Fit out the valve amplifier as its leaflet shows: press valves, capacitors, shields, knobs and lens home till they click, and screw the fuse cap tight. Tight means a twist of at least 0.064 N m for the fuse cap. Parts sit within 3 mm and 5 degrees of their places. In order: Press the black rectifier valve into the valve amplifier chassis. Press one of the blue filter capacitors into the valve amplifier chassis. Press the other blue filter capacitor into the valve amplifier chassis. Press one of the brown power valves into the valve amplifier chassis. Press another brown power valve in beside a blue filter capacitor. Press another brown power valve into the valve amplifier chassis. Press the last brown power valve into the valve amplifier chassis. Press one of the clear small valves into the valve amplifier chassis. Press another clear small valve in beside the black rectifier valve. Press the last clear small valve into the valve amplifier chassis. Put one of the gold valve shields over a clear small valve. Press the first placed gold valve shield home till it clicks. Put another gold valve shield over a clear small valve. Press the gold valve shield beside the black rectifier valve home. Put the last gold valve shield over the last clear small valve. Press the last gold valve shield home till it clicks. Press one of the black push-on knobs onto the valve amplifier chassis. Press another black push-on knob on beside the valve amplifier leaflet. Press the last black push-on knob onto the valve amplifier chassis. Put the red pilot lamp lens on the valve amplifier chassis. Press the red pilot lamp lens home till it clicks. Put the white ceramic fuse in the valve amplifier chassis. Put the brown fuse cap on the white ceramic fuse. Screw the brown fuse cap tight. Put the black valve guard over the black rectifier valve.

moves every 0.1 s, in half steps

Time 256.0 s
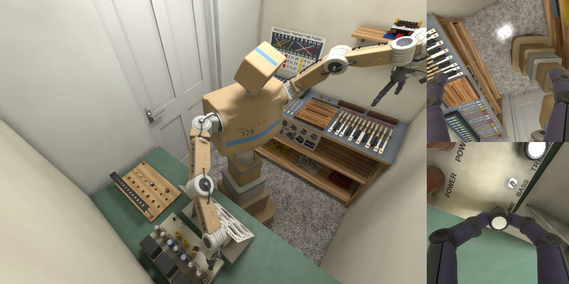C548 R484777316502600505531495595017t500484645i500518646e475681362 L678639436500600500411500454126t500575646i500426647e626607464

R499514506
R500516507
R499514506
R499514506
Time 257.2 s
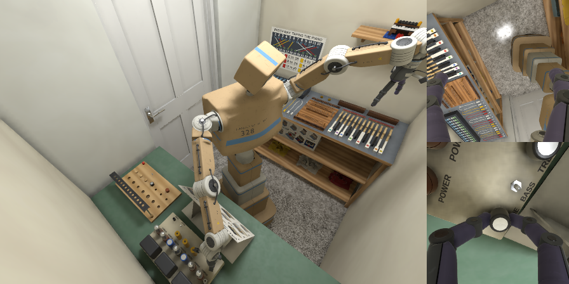C548 R484782316502600505531495595017t500485644i500519646e481688364 L678639436500600500411500454126t500575646i500426647e626607463

R499504506500500500500
R499498506
R499492506
R499488506
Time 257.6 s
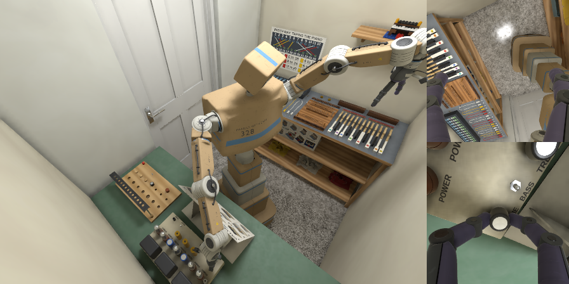C548 R484782316502600505531495595017t500485644i500519646e480687364 L678639436500600500411500454126t500575646i500426647e626607463

hold
hold
hold
hold
R499494506t500527485i500457474
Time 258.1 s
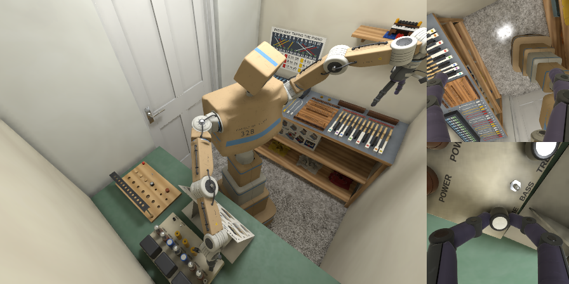C548 R484782316502600505531495595017t500485644i500519646e479686363 L678639436500600500411500454126t500575646i500426647e626607464

R499498506t500510496i500483494
Rt500499500i500501500
Rt500497500i500502500
Rt500495500i500504500
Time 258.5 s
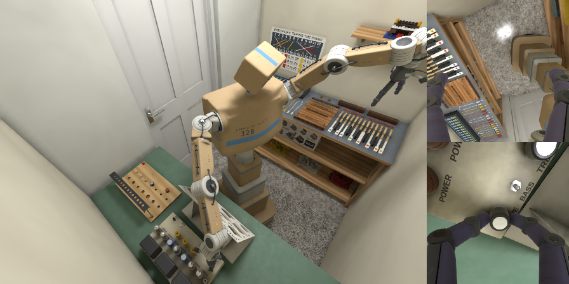C548 R484782316502600505531495595024t500482644i500522647e479686364 L678639436500600500411500454126t500575646i500426647e626607464

Rt500492501i500505500
Ri500505500
R500496507i500503500
R502496509i500501500
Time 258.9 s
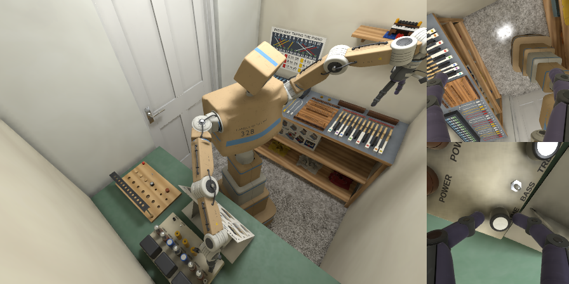C548 R484782316502600505531495595035t500474645i500526647e479686364 L678639436500600500411500454126t500575646i500426647e626607464

R500496510
hold
hold
hold
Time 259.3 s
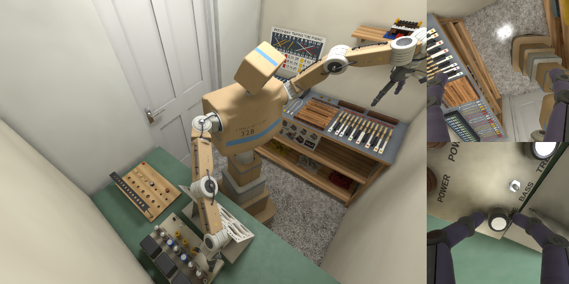C548 R484782316502600505531495595035t500474645i500526647e479686363 L678639436500600500411500454126t500575646i500426647e626607464

R500480507
R497466510t500499501
R484448525
R467436542
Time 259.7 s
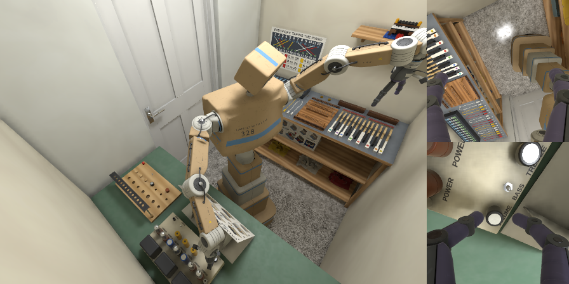C548 R482775318501600504531496595036t500473646i500526647e470680362 L678639436500600500411500454126t500575646i500426647e626607464

R450438560
R436450578
R431460585
R431468585501502502500
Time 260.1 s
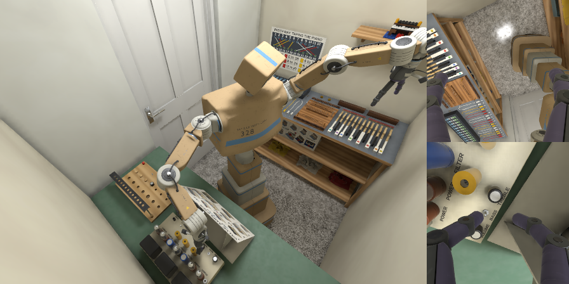C548 R469765333501600503531496595036t500473646i500526647e444671369 L678639436500600500411500454126t500575646i500426647e626607464

R429484586
R426502588
R428512587502500499500
R429514586
